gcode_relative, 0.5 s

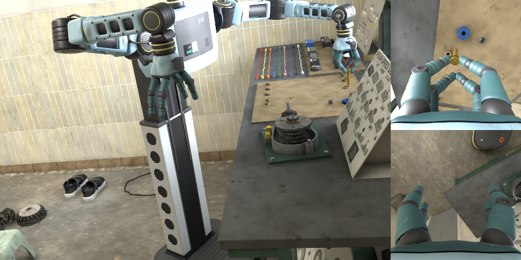R 388 -438 315, 0 0 -100, 0 100 0, 112, tips 19 -66 131, 19 66 131, -19 66 131, -19 -66 131. L 476 476 135, 1 1 -100, -72 -69 -1, 10, tips 19 11 130, 19 -15 131, -19 -6 130, -19 6 130. Base. Camera 1171 -1222 677, -63 68 -37, 77 62 -16

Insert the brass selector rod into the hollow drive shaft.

T1 G91 G1 X0.2 Y-0.3 Z-0.2
T2 G91 G1 X-0.2 Y-117.3 Z19.2 A-0.2 B-0.1 C-1.8 S0.0
